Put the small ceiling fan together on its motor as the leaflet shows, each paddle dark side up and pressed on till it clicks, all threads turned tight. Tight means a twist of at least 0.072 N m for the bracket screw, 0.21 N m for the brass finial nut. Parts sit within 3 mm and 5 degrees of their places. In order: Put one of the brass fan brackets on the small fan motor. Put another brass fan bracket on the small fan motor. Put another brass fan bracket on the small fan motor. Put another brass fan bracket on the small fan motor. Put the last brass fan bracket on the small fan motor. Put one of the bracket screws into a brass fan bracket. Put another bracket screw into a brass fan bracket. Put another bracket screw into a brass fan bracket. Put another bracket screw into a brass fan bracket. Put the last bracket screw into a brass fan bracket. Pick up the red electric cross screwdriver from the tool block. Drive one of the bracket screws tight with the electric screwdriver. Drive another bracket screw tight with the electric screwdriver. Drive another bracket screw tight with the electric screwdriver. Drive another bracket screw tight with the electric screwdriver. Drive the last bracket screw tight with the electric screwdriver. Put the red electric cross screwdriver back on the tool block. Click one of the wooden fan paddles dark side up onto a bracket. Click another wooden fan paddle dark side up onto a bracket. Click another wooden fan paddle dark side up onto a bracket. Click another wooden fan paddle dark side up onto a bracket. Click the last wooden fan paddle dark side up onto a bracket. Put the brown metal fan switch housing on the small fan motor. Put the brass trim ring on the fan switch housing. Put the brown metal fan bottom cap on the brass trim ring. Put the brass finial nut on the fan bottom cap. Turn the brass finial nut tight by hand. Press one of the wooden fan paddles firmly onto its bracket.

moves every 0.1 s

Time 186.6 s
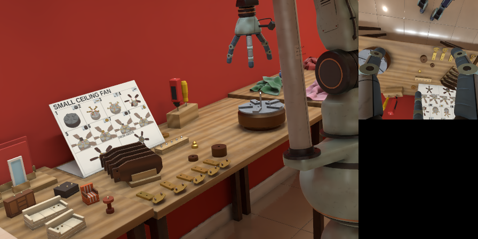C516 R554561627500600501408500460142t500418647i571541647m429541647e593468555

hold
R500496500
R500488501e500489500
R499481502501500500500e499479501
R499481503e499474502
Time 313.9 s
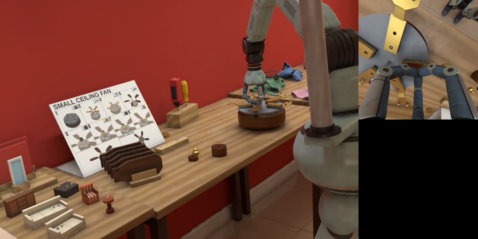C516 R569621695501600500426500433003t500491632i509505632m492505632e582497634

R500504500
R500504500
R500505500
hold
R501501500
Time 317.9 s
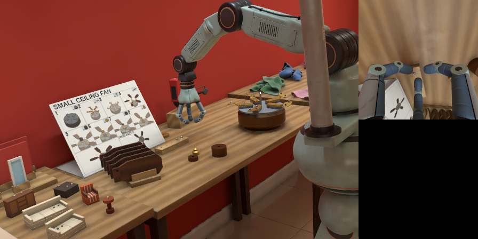C516 R495631683501600499512499401026t500479632i518510633m482510633e544524627

R461516478500485501500
R469514482500488501500
R479510487500491501500
R490505494
R496501498
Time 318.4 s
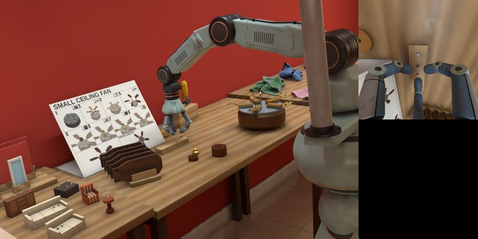C516 R481637675500600499531499405026t500479632i518510633m482510633e537533623

R500501500
hold
hold
hold
R500502500
R500506500501500499500
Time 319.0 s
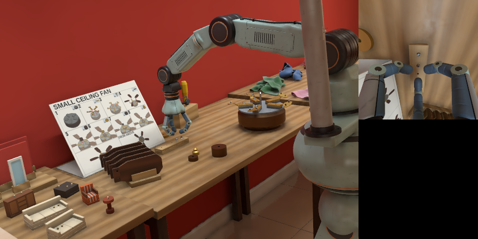C516 R481638675500600499531499405026t500479632i518510633m482510633e537534623

R500509500
R500511500
R500510500
R500509500
R500506500
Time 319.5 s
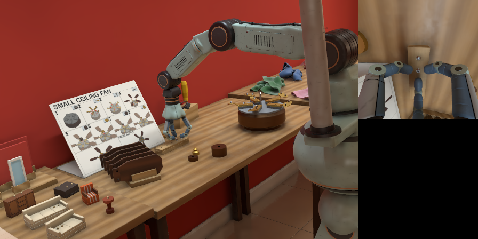C516 R481643675501600500531500405026t500479632i518510633m482510633e536538623

R500504500
hold
hold
hold
Rt500505500i495498500m505497500
hold
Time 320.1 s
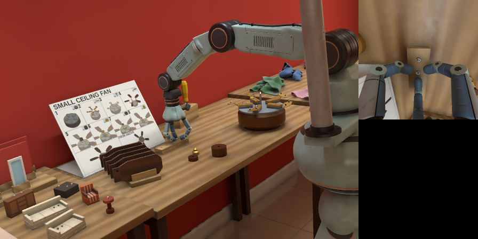C516 R481644675501600500531500405021t500482632i516510633m484509633e536538623

Rt500505500i495497500m505497500
Rt500504500i496497500m505497500
Rt500504500i496497500m505497500
Rt500504500i495497499m505497499
Rt500504500i495497499m505497499
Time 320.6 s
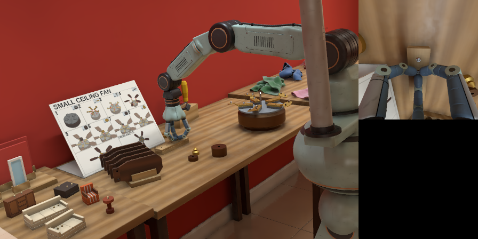C516 R481644675501600500531500405006t500488633i510505632m491505633e536538623

Rt500504500i495498500m505497500
Rt500505500i496498500m504498500
Rt500501499i498499498m502499498
Rt500503496i495497495m505497494
Rt500504496i494496494m507496493
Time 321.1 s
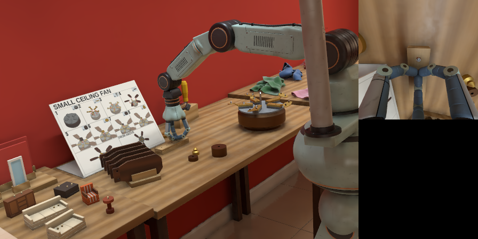C516 R481644675501600500531500405003t500490632i508505633m492504633e536538623

Ri493496495
Rt500505497i493496495m508496494
Rt500505496i492496494
hold
hold
R500497500
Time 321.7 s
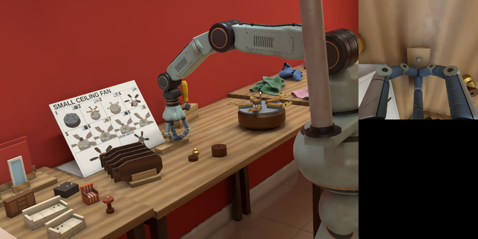C516 R481644675501600500531500405003t500490632i508505632m492504633e536538623

R501493500
R505487502500501500500
R510482504500502500500
R520476508500503500500
R530473511500505500500
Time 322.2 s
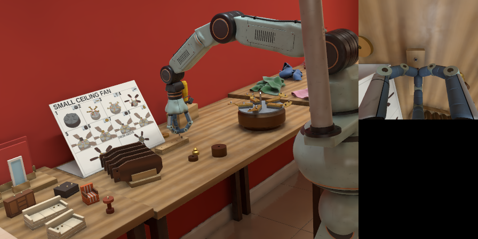C516 R486636677500600500529500404003t500490632i508505632m492504633e539529624

R539473514500507500500
R546473517499508500500
R550474518499509499500
R551476518500509499500
R552479517500510499500
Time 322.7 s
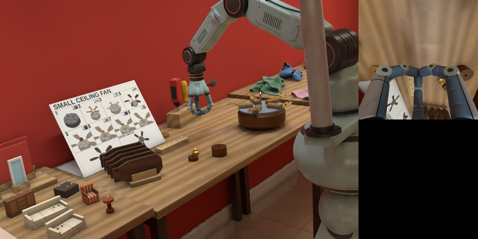C516 R511622686500600500513500401003t500490632i508505632m492504633e553510627

R553481516499510499500
R554483514499510500500
R555486513500511500500
R556488511500511499500
R557491510500511499500
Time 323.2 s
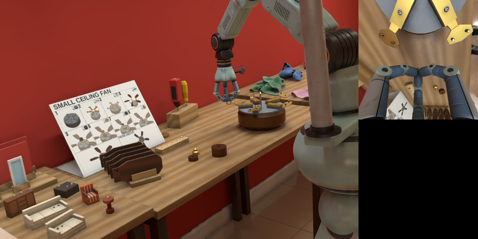C516 R541613694500600500493500400003t500490632i508505632m492504633e569498630

R558494509500511499500
R558497508500511499500
R558501506500512499500
R557505504500512500500
R553508503500511500500
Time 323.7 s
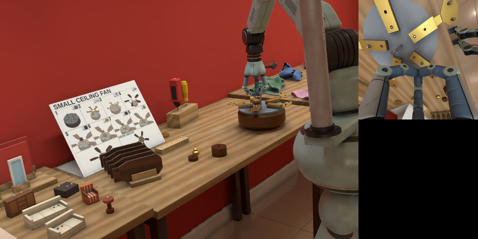C516 R573612698499600500471500404003t500490632i508505632m492504633e585493632

R546511504500510499500t500505497i492495493
R535512503500508499500
R524509502501505499500
R513505501t500504498i493496494
R504502500500501500500t500503498i494497495m506497495
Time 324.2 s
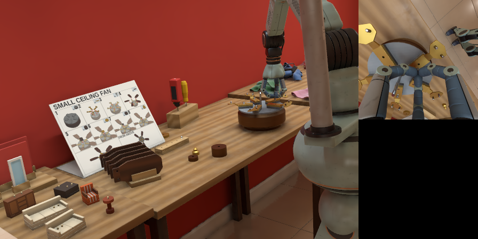C516 R590617699500600501460501408003t500490632i508505632m492504632e593495635

Rm506497496
hold
hold
hold
hold
R500501500
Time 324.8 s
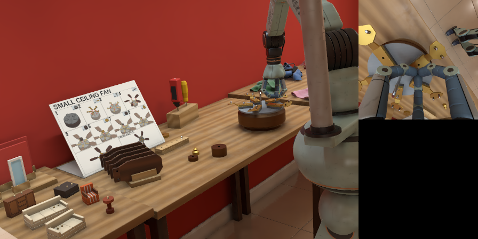C516 R590617699500600501459500409003t500489633i508504632m493504632e593495635

R501503499
R501504498
R501504498
R501504499
R501505499
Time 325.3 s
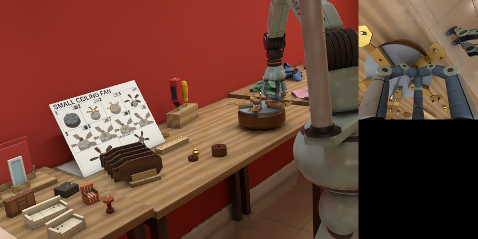C516 R591620699500600501459500409003t500489633i508504632m493504632e593496636

R501505498
R501505499
R500504500
R500504500
R500500500t500504497i493496495m507497495
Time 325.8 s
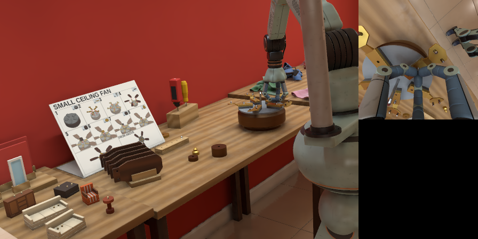C516 R591621698500600501459500409003t500489632i508504632m493504632e593497636

hold
hold
hold
hold
hold
R500498500
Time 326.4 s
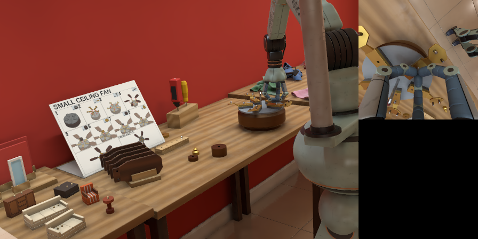C516 R591621698500600500459500409003t500489632i508504632m493504632e594497636

R500496500
R500495499
R500495499
R500495500
R500495501
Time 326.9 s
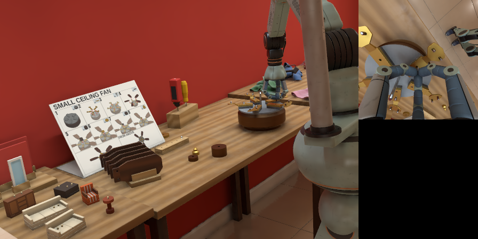C516 R591618698500600501459500409003t500489632i508504632m493504632e594495635

hold
hold
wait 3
R500501500
R500502501499500499500
R499503502
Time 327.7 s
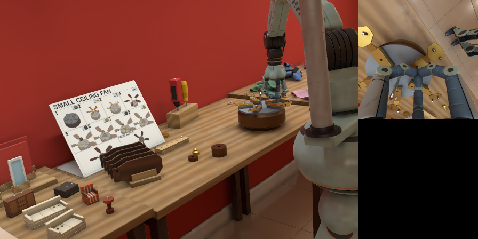C516 R591618698500600500459500409003t500489632i508504632m493504632e593495635

R499504502
R499504502
R500504503
R500504502
R500504501
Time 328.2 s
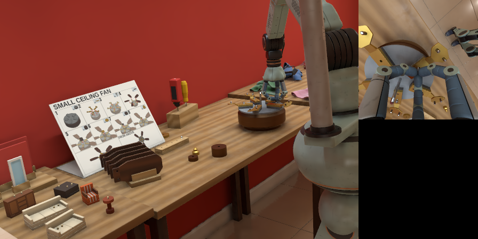C516 R591621700501600500459500409003t500489632i508504632m493504632e593498637

R500504500
R500504500
R500500500t500505497i492497495m507496495
hold
hold
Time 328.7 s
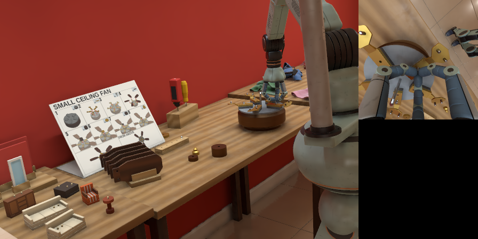C516 R591621700501600500459500409003t500489632i508504632m492504632e593498637

hold
hold
hold
R500499500
R500497500
R500494500
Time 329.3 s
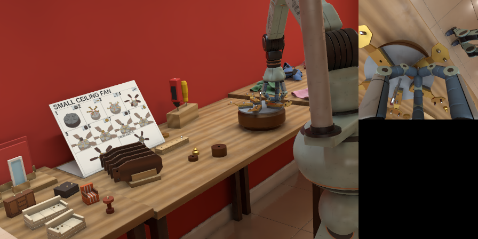C516 R591620700501600500459500409003t500489632i508504632m492504632e593498637

R500493499
R500495499
R500496500
hold
hold
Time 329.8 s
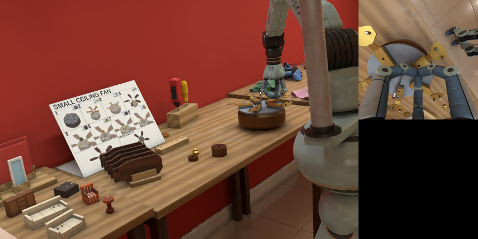C516 R591618700501600500459500409003t500489632i508505632m492504632e593496636

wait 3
R500501500
R500502500
R500503500
R499504499500500501500
R499504499
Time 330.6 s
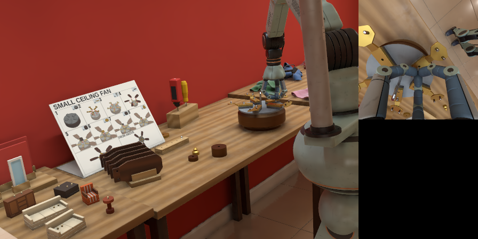C516 R590619700500600500459500409003t500489632i508505632m492504632e593497636

R500504499
R500504500
R500504500
R500504500
R500504500
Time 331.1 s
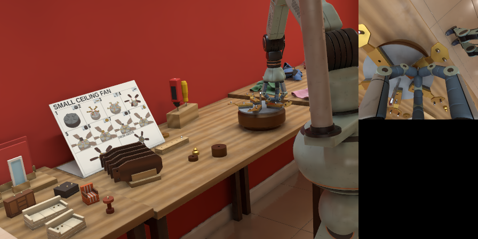C516 R590621699500600500459500409003t500489633i508505632m492504632e593498637

R500504500
R500504500
R500504500
hold
R500500500t500505497i492495494m508495494
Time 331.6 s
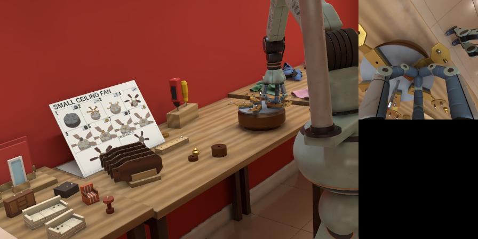C516 R590623699500600500459500409003t500490632i508505632m492505633e593499638

R500500501
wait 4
Rt500503498i494496496m506496496
Rt500501499i498499499m502499499
Rt500499500i501501500m499501500
Rt500496500i503502500m497502500
Rt500494500i505503500m494503500
Rt500492500i507504500m492504500
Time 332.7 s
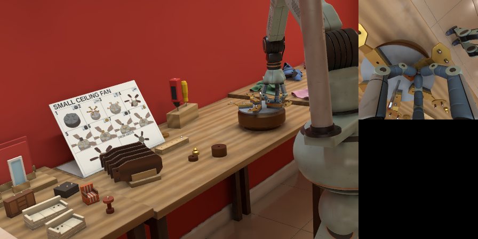C516 R590623700500600500459500409012t500486632i512508633m489507633e593499638

Ri506502500
hold
hold
hold
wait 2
R499495500500499500500t500498501i502501500m498501500
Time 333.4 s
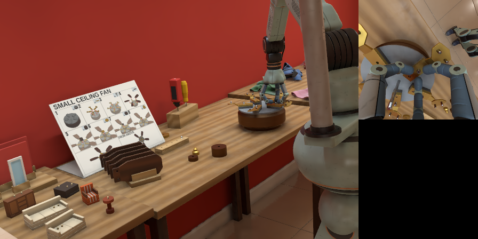C516 R590623699500600500459500409022t500481632i517509633m484509633e593499638

R497488501
R489481503500498500500
R478475505500495500500t500499500
R465473506500492500500
R454473508500490500500
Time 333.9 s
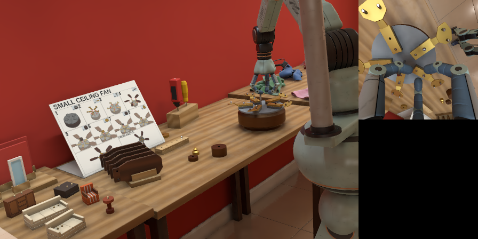C516 R578610702500600500468500405026t500479633i518510633m482510633e589494634

R445479507500489500500
R440485505500488500500
R437492502499487500500
R437498498499488501500
R437504495500488501500
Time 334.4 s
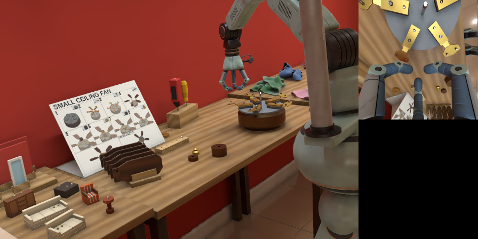C516 R545605702500600499491499400026t500479633i518510633m482510633e574499632

R439510491501488501500
R440515487500488501500
R442519485500488501500
R444524483500489501500
R446527481501490501500
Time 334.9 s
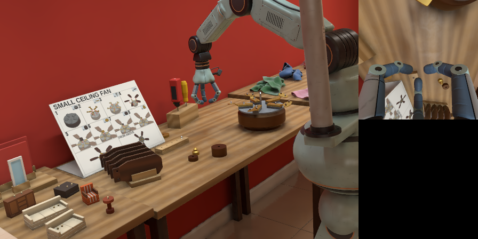C516 R513615694500600499513499401026t500479633i518510633m482510633e557511630

R449531478501490501500
R453534477500490501500
R458536478500491501500
R464535480501493501500
R474529485501495501500
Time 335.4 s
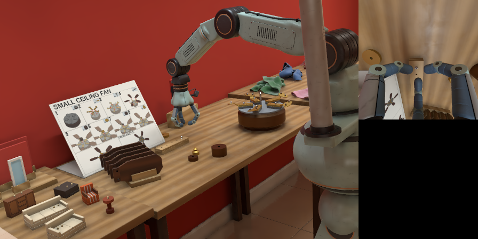C516 R489634682500600500529500404026t500479633i518510633m482510633e542528626

R483520490500496500500
R492511495
hold
R500500500
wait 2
R500503500
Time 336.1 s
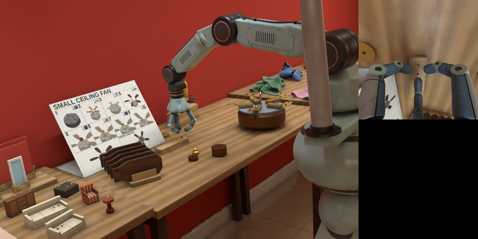C516 R486638680500600500531500405026t500479633i518510633m482510633e539533625

R500506500
R500509499
R500510499
R499509500501501501500
R499508500
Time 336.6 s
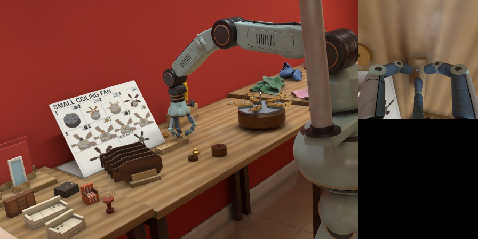C516 R486642680500600500531500405026t500479633i518510633m482510633e539536626

R500506500500500500500
R500504500
hold
hold
hold
Rt500505500i495498500m505497500
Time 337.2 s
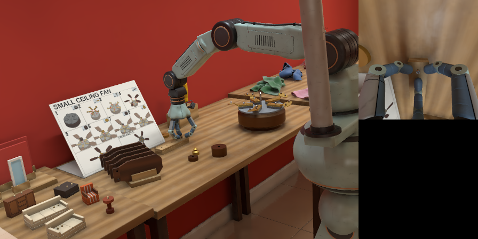C516 R486644680500600500531500405026t500479633i518510633m482510633e539538626

hold
Rt500505500i495498500
Rt500504500i495497500m505497500
Rt500504500i496497500m505497500
Rt500504500i495497500m505497500
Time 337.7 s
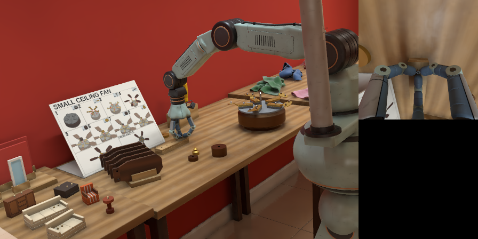C516 R486644680500600500531500405009t500487633i511506633m490506633e539538626

Rt500504500i495497500m505497500
Rt500505500i495497500m505497500
Rt500505500i495497500m505497500
Rt500502498i497498497m503498497
Rt500503496i495497494m505497494
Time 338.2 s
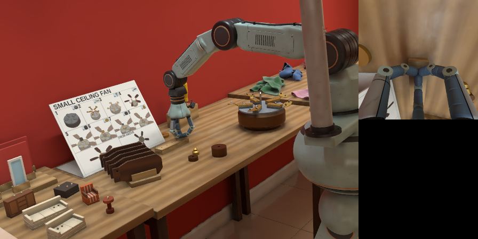C516 R486644680500600500531501405003t500490634i508504634m493504634e539537626

hold
Rm506497495
Ri494497495
Rt500504497i493496495m507496495
hold
Rt500505496i492496494m508496494
